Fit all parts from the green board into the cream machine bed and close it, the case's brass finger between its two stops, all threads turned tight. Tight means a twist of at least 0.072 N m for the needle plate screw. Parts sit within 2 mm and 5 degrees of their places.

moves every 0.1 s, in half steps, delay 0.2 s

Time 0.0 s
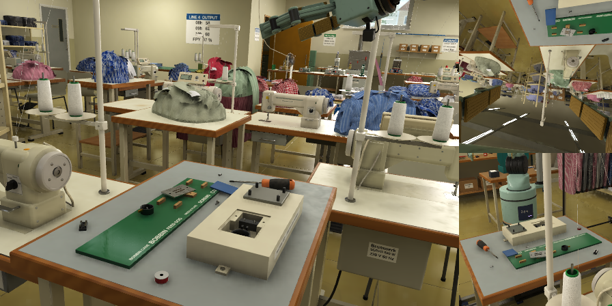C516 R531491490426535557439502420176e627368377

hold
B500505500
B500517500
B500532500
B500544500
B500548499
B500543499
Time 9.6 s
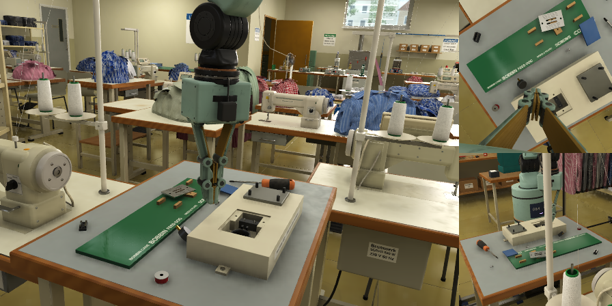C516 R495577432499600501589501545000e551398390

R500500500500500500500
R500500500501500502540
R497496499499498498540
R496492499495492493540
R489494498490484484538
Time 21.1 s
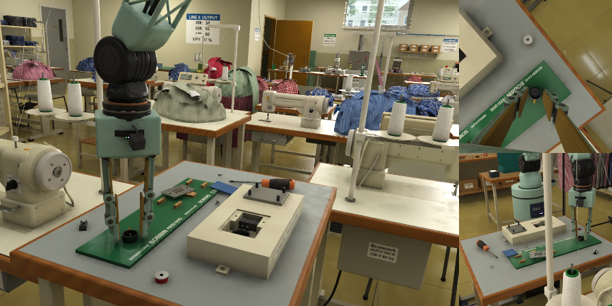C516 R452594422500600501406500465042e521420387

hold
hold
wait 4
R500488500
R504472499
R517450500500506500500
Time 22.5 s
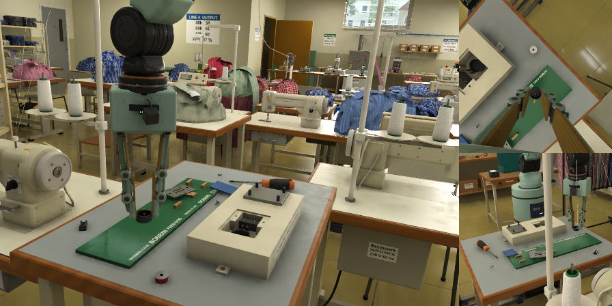C516 R462580422499600501403499476032e531410384

R609480502498538494500
R609486502498538494500
R610494499498538494500
R606502501499538496500
R594518503499534496500
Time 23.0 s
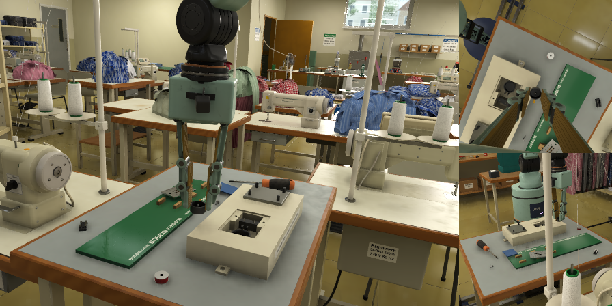C516 R491575423498600500401498512032e550396384

R579530502498528494500
R547538500500516494500
R523538498501508496500
R506528498
R502514499
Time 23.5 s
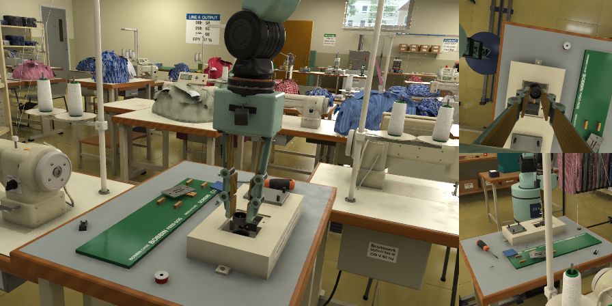C516 R511581423499600500406500535032e558393387

R500502500
hold
hold
hold
R500502500
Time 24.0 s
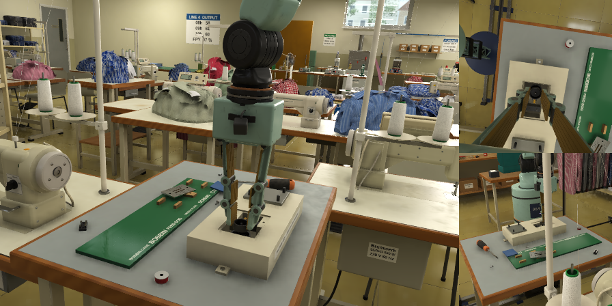C516 R511584423500600500407500536032e555395389

R500506500
R500512500
R500514500503500501500
R500516500
R500514500
R500512500
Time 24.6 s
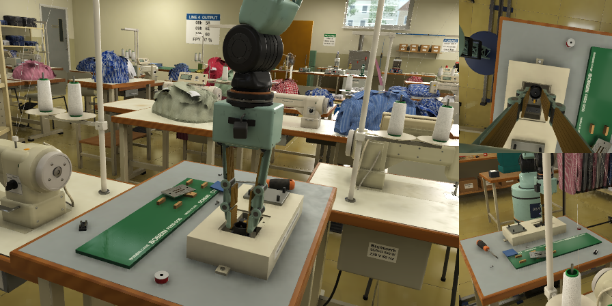C516 R511586423500600500407500536032e554397390

R500508500
hold
R500502500
hold
hold
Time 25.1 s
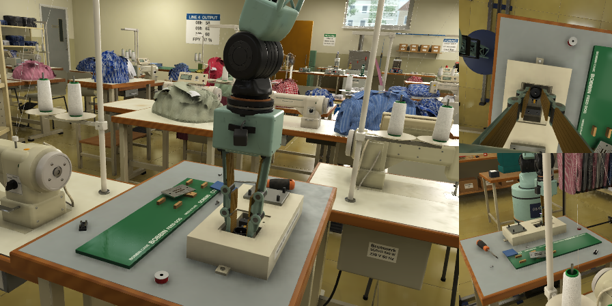C516 R511589423500600501407500536032e552398391

R500500500
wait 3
R500500500500500500510
R500500500500500500507
hold
hold
R500496500
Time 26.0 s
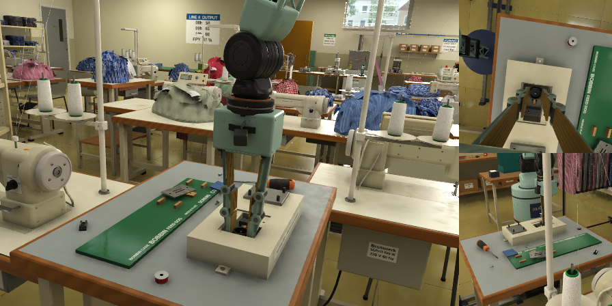C516 R511589423500600501407499536039e552398391

R500484500
R497470499500506500500
R489456493504516499500
R480454486508526497500
R474468480512534498500
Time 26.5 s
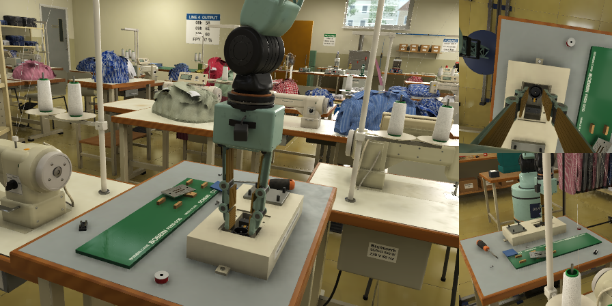C516 R511585423500600501407499537039e554396389

R473484478512538498500
R472494476513540500500
R472494476514540504500
R472496476513540506500
R473498478512540509500
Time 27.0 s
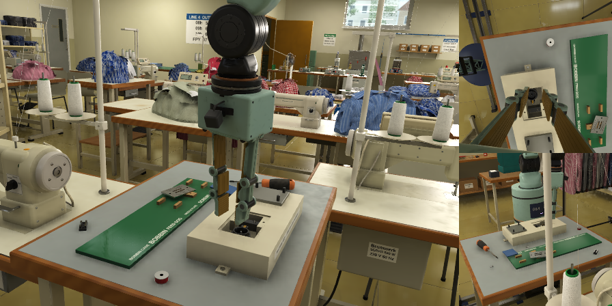C516 R505578418502599510423495564039e554392378

R473498478510538511500
R472500476511538513500
R473502478509538514500
R475502477508536516500
R476502479506536517500
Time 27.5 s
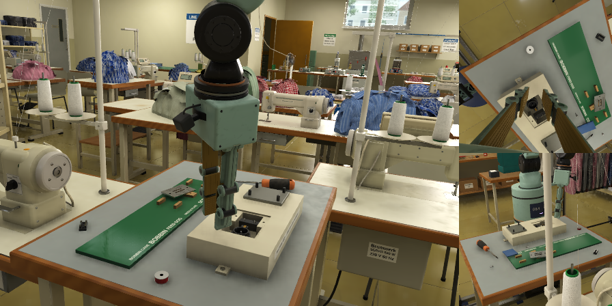C516 R497577412500598521452482586039e550392369

R475502477505536520500
R474504480503536520500
R476504479500536519500
R476506479498534520500
R476508479497534520500
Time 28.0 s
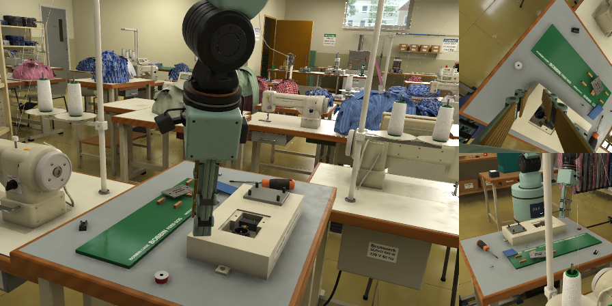C516 R490578406493596528487472595039e547392363

R476506481495532521500
R476506481495532521500
R477508483492532520500
R476508481492532520500
R477508483491530518500
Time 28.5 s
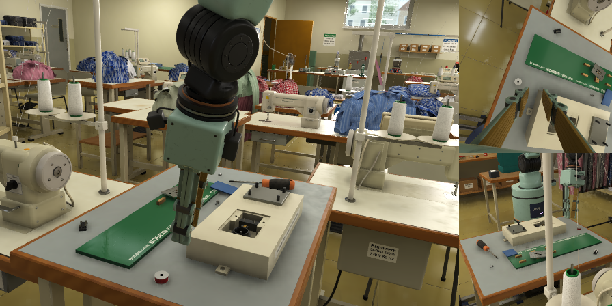C516 R484580400485595529522475594039e544393360

R477512483489528517500
R480514486489528517500
R480514486488528515500
R479516484488524513500
R481522488489522512500
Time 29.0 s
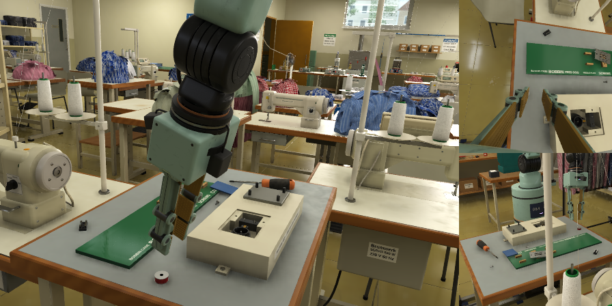C516 R478583396478594526551488585039e541395360

R487526492493516509500
R492522496496508506500
R496516499497504503500
R498508501
hold
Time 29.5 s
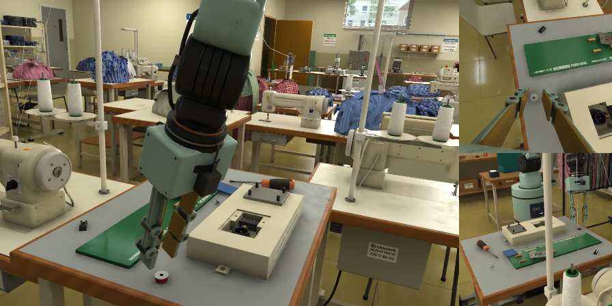C516 R474589393475594523565499576039e535399361

R500500500
hold
hold
R500500500500500500495
R500504500
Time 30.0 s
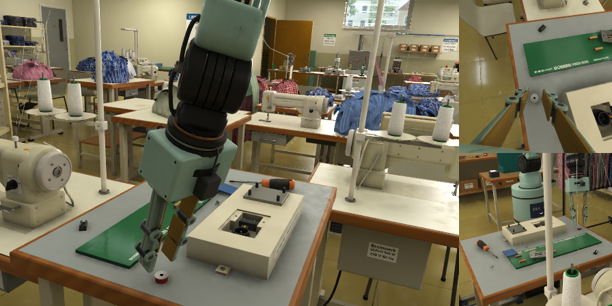C516 R474590393474594523566500575039e535400362

R500510500
R500518500
R499522498
R499518498
R499512498
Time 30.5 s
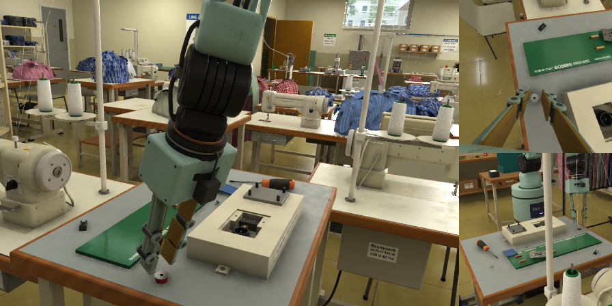C516 R474592393474594523566500575034e533401362

R500508500
hold
hold
hold
R500500500500500500466
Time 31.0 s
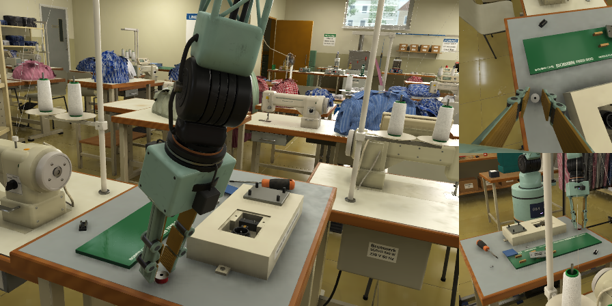C516 R474596393474594523566500575034e530404363

hold
hold
hold
hold
hold
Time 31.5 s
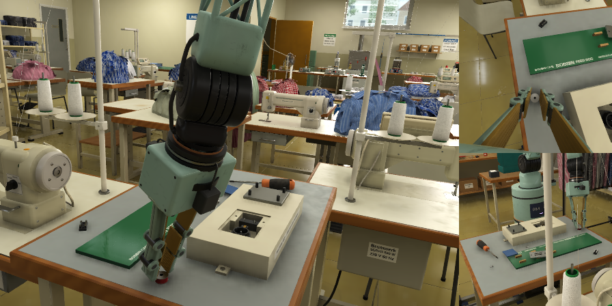C516 R474595393474594523566500575024e530403363

hold
hold
hold
R500500500
hold
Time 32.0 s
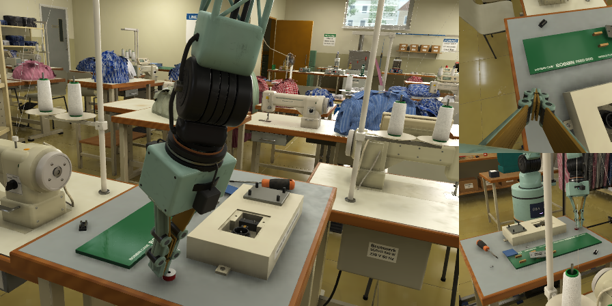C516 R474595393474594523566500575000e530403363

hold
hold
hold
R500496500
R500490500
R504482505
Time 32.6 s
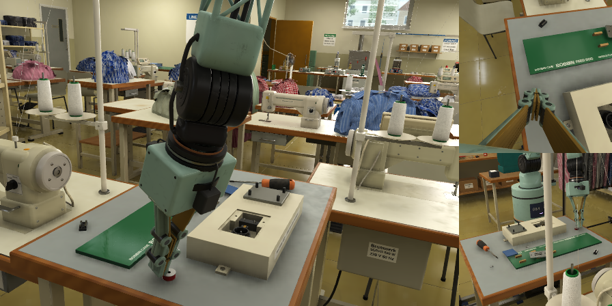C516 R474595393474594523566500575000e530403363

R509480507
R512484511
R512490511
R508496510
R504500505
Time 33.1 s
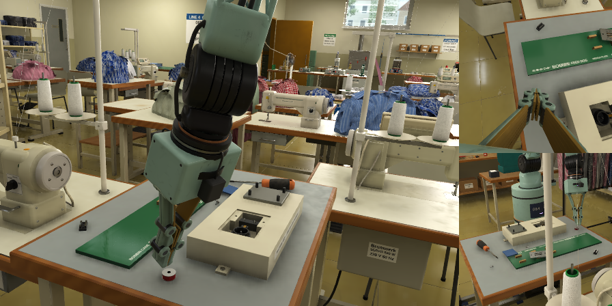C516 R476591394474594523566500575000e534400363

hold
hold
hold
R502500499500500500534
hold
R500500500
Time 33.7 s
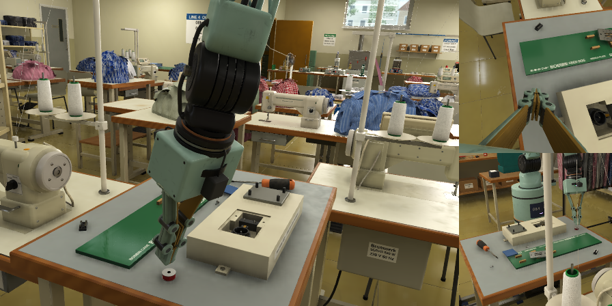C516 R477591395474594523566500575000e535400364

hold
hold
hold
hold
R500504500
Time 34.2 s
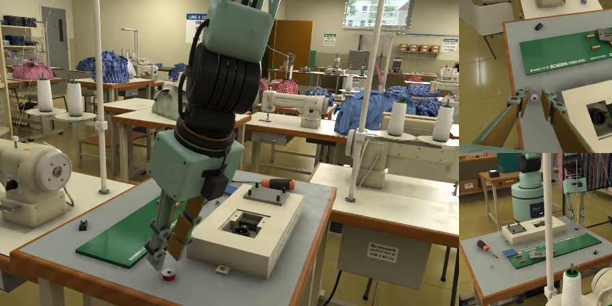C516 R477591395474594523566500575034e535400364

R502508499
R502514499
R502518499
R500518500
R500512500
R500506500
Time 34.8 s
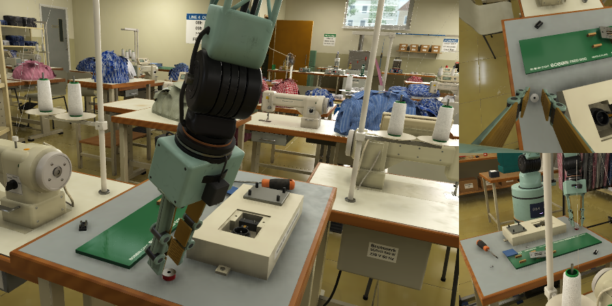C516 R477594395474594523566500575034e533402365

hold
R500502500
hold
hold
hold
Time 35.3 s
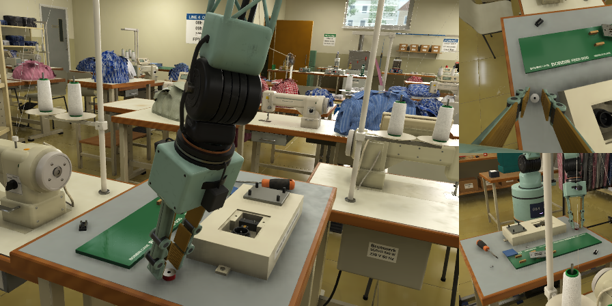C516 R477595395474594523566500575034e531403365

R501500502500502500466
hold
R500500500
hold
hold
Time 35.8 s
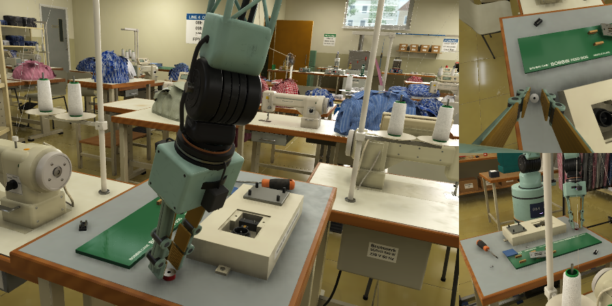C516 R477596395474594523567500575026e531403365

hold
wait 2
R500490500
R500478500
R503464501
R503454503
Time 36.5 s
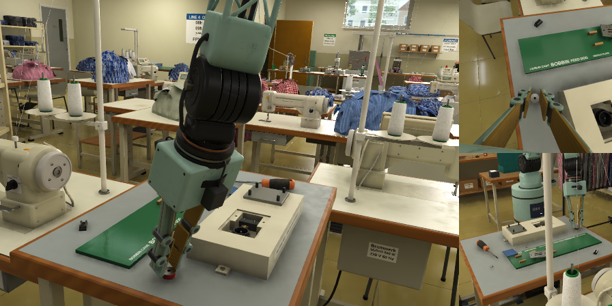C516 R477594395474594523567500575024e532403365

R517448513499504498500
R530448525500508500500
R546452539500514500500
R563456552500518500500
R574466561501522497500
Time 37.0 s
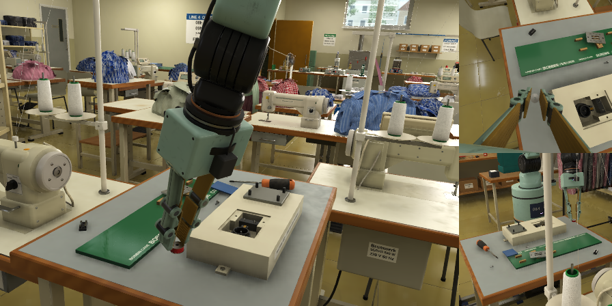C516 R481581399475594524569500572024e543394363

R581476567501524497500
R583490568501526497500
R581504569503526497500
R571520558502522495500
R550534540503516497500
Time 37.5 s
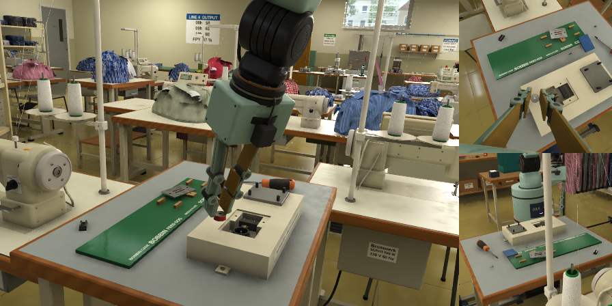C516 R501574416479594527582502557024e560386369

R528542524503510497500
R512538511
R504528501
R499514498
R500506500
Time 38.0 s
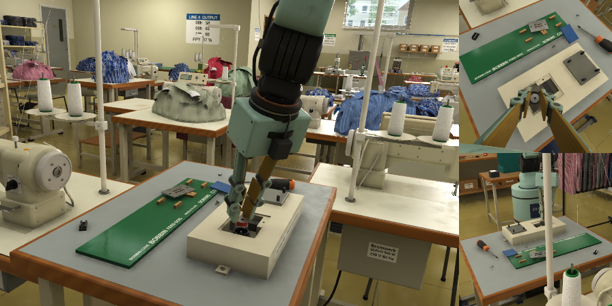C516 R511582424484594529588500548024e558390378

R500504500
hold
hold
R500502500
R500506500498500501500
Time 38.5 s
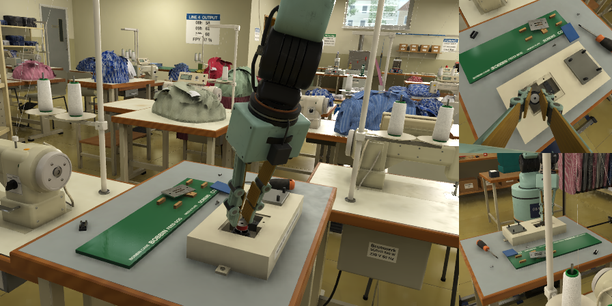C516 R511583424484594530588500548024e555391379

R498512501
R498514501
R500512500501500502500
R500510500
hold
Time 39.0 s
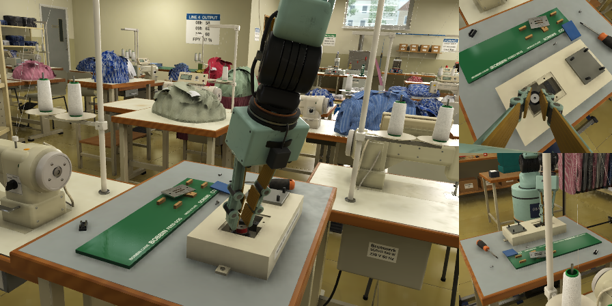C516 R510585424484594529588500548024e554393380

hold
R502502499
hold
hold
R502500499500500500510
